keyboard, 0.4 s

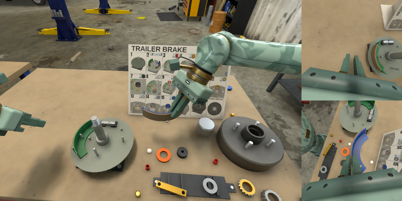R 72 324 303, -45 87 -22, -42 2 91, 7. L -351 344 278, 16 86 49, 95 1 -32, 13. Base. Head -12 42. Camera 1298, 0 67 74, 100 0 0

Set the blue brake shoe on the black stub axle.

R> a31 f2 s3 q16 x7
